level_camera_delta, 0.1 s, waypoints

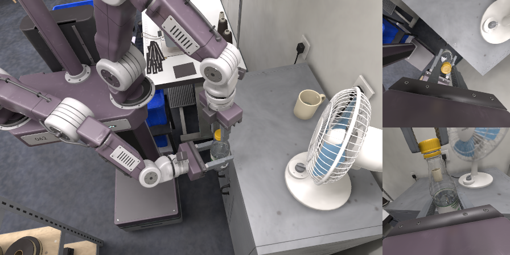R 42 738 386, 88 27 38, 40 0 -92, 56. L 27 614 380, 0 100 0, 59 0 -80, 30. Camera 855, -8 83 55, 100 9 0

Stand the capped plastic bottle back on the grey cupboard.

R500501500501499500496 L500498500500499500490
